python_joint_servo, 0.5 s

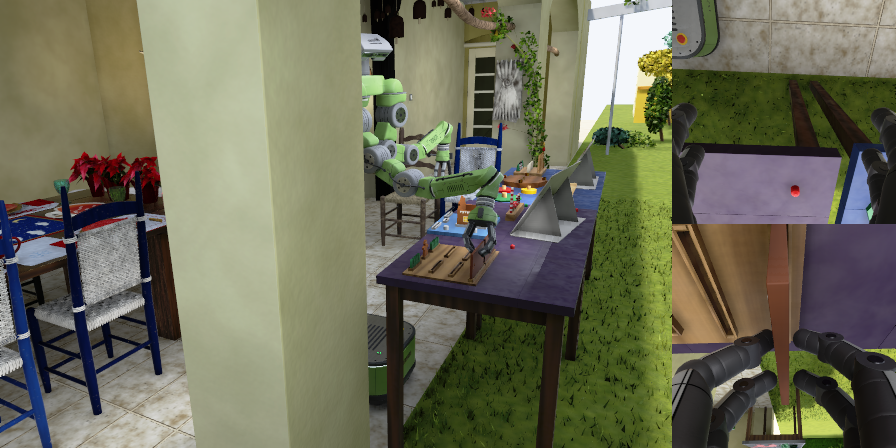R joints 8 34 16 54 107 122 125, 625 -403 890, -1 -51 -86, 100 -2 0, 11, tips 18 -12 147, 18 15 146, -18 15 147, -18 -14 147. L joints 70 -22 87 49 118 150 -42, 219 572 932, 0 0 -100, 0 100 0, 126, tips 18 74 147, 18 -74 147, -18 -74 147, -18 74 147. Torso joints 702. Base. Camera 972 -2005 1447, -46 84 -27, 88 47 -4
right.servo_j([0.144, 0.592, 0.285, 0.940, 1.874, 2.132, 2.176])
right.gripper.move(0.011)
right.move_thumb(0.018, -0.012, 0.147)
right.move_index(0.018, 0.015, 0.146)
right.move_middle(-0.018, 0.015, 0.147)
right.move_ring(-0.018, -0.014, 0.147)
left.servo_j([1.223, -0.388, 1.522, 0.852, 2.064, 2.621, -0.733])
left.gripper.move(0.126)
left.move_thumb(0.018, 0.074, 0.147)
left.move_index(0.018, -0.074, 0.147)
left.move_middle(-0.018, -0.074, 0.147)
left.move_ring(-0.018, 0.074, 0.147)
torso.move(0.702)
base.move(0.000, 0.000, 0.000)

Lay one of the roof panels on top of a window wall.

right.servo_j([0.149, 0.593, 0.274, 0.940, 1.888, 2.110, 2.189])
right.gripper.move(0.000)
right.move_thumb(0.018, 0.003, 0.142)
right.move_index(0.018, -0.003, 0.140)
right.move_middle(-0.018, -0.003, 0.140)
right.move_ring(-0.018, 0.006, 0.140)
left.servo_j([1.222, -0.388, 1.522, 0.852, 2.063, 2.621, -0.732])
